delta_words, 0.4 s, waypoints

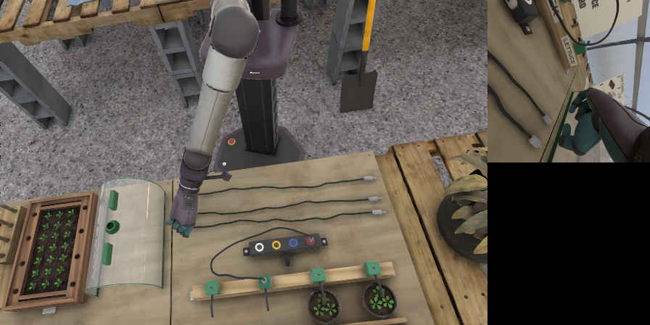R -295 897 301, -54 84 -10, 12 -4 -99, 13, tips 17 27 107, 17 66 108, 6 44 74, -10 40 66, -21 39 59. Base. Camera 958, -10 87 49, 99 11 0

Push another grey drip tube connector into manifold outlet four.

R left 4 down 33 away 1 tipaway 2 cw 5 tipright 1 open 1t500500500m500500500r500500500l500500500 B500500500
